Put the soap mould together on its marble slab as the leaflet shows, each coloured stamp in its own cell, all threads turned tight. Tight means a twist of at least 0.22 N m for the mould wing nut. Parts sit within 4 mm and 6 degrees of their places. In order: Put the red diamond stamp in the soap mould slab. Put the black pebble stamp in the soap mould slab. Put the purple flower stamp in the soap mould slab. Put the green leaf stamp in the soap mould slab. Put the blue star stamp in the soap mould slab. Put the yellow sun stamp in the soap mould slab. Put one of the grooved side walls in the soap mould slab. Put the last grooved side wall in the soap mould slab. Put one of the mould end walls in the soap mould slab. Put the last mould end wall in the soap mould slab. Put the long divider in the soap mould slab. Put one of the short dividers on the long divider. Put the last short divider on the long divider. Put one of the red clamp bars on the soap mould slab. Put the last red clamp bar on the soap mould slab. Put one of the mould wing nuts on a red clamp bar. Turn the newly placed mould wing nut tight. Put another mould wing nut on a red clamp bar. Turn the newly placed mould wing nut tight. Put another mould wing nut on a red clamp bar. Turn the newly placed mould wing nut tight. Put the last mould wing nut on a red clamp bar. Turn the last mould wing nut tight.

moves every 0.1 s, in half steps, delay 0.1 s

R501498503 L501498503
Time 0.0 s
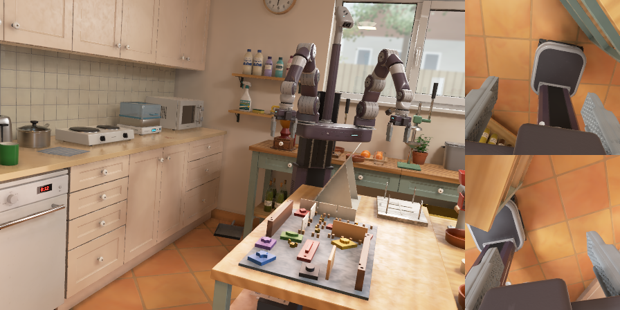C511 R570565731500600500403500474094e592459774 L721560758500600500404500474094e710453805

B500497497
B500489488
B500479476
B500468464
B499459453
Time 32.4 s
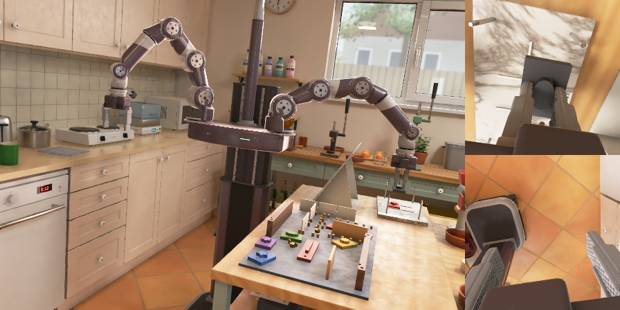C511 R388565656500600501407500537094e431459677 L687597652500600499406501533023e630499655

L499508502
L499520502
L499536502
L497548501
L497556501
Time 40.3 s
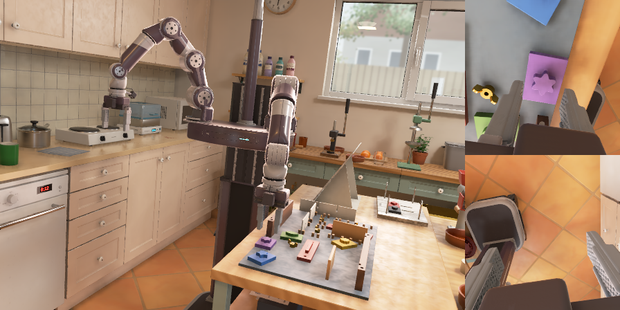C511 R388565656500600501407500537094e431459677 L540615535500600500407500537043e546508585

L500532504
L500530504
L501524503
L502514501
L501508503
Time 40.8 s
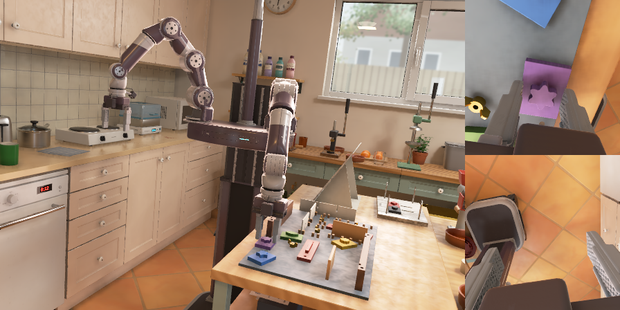C511 R388565656500600501407500537094e431459677 L540623536500600500407500537043e546514584

hold
hold
hold
L502498501500500500460
L502498501500500500460
L502498501500500500463
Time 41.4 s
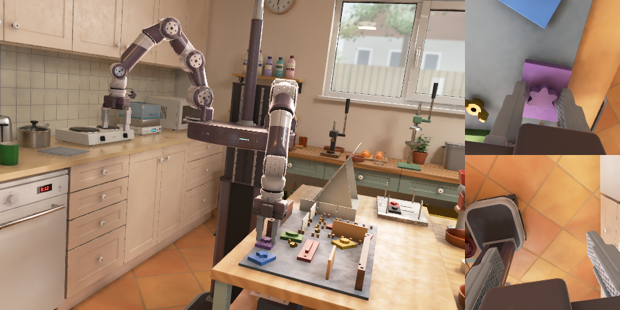C511 R388565656500600501407500537094e431459677 L540624536500600500407500537028e546515584

hold
L501490503
L501476503
L501452503
L501426503
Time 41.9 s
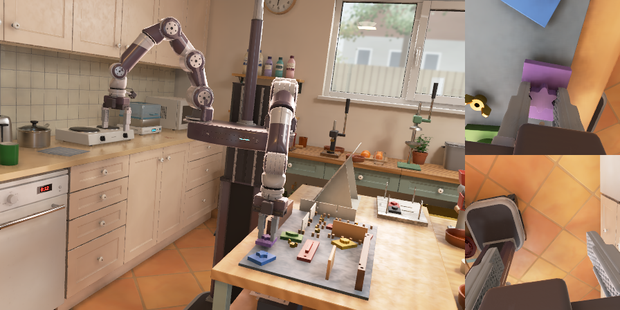C511 R388565656500600501407500537094e431459677 L540619536500600499407500537028e546510585

L504410505
L510408507
L527420517502500501500
L557444533
L584468550
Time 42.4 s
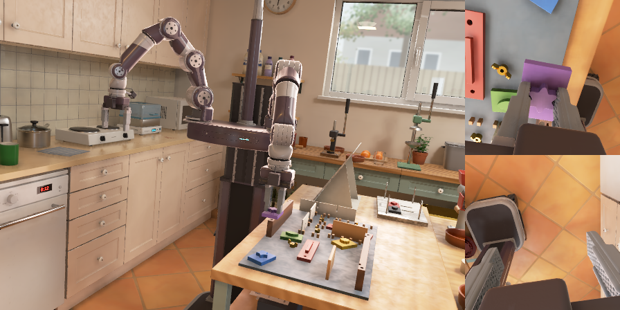C511 R387565656500600501407500537094e431459677 L544599538499600499407500537028e548495589

L606486564
L620494569
L621498570
L620500572501498498500
L620500572
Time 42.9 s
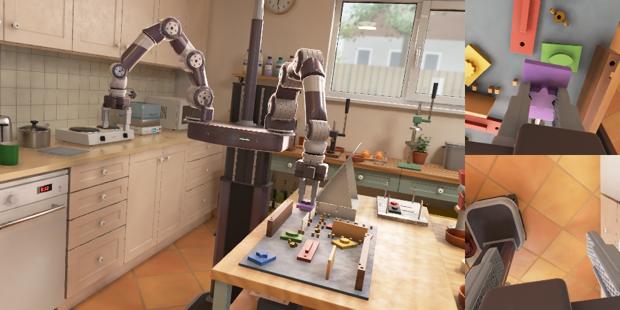C511 R388565656500600501407500537094e431459677 L577596557499600499407499536028e569482599

L620498572
L621498570
L621500570501498498500
L620500572
L620498572
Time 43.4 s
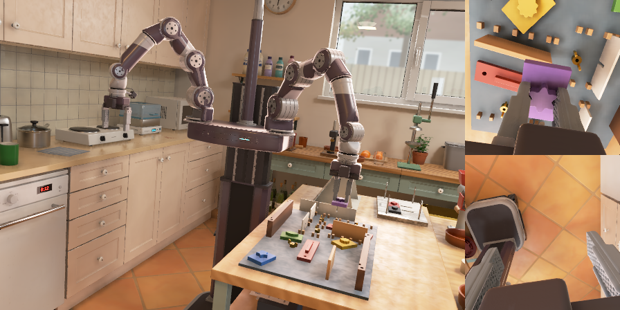C511 R388565656500600501407500537094e431459677 L607596574499600499406499535028e585480607

L620498572
L620500572502498496500
L623500571
L623500571501498498500
L621500570
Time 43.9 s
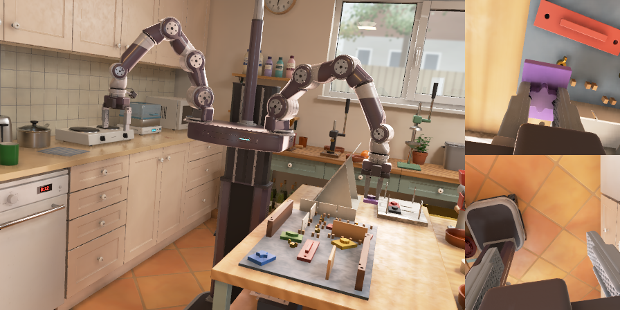C511 R388565656500600501407500537094e431459677 L643596595499600499406499534028e608485622

L621498570
L621498570
L620500569
L616500567502498496500
L597500557
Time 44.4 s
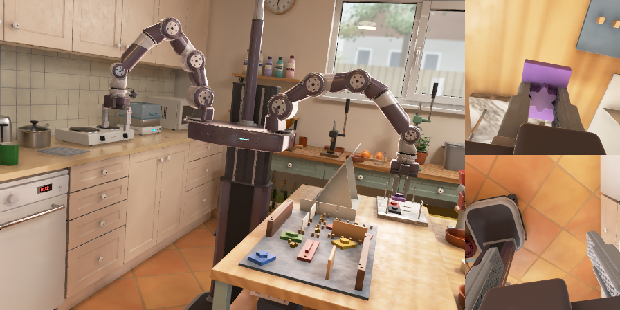C511 R388565656500600501407500537094e431459677 L672596612499600499406499534028e621494632

L567498541499498497500
L538498523
L515498510
hold
hold
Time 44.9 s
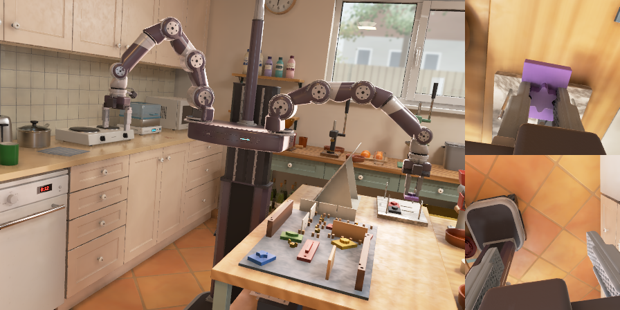C511 R388565656500600501407500537094e431459677 L685597620500600499406500533028e628503638

hold
hold
L497498501
L496496500
hold
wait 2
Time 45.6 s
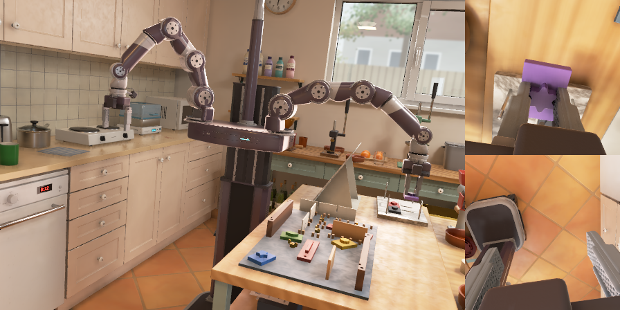C511 R388565656500600501407500537094e431459677 L685596620500600499406500533028e628503638

B499500500
B491501500
B476503500
B462504500
B453505500
